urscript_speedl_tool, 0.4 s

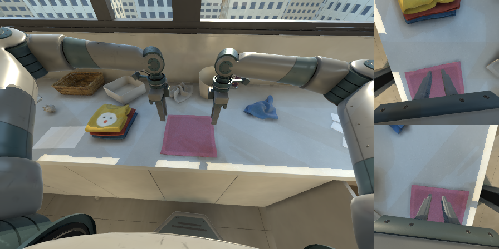R 128 424 421, 0 100 0, -9 0 -100, 32. L -115 425 443, 0 100 -1, 9 1 100, 31. Base. Head 6 48. Camera 526, 0 74 67, 100 0 0

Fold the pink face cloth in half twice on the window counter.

speedl(in_tool([0.011, 0.175, 0.034, 0.00, 0.00, -0.03]), a=5) # right
rq_move(197) # right
speedl(in_tool([-0.027, -0.182, 0.034, -0.01, 0.00, -0.05]), a=5) # left
rq_move(194) # left
set_base([0.000, 0.000, 0.000])
set_head([0.00, 0.00])
